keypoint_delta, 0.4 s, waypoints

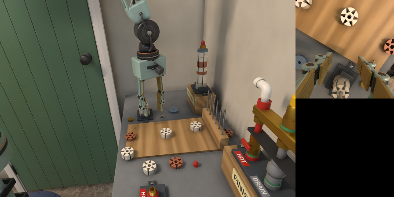R -17 441 748, -1 100 1, -90 0 -44, 64. Base. Camera 534, -4 46 89, 100 9 0

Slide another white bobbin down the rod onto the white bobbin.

R549502402498500505507500489 B500500500
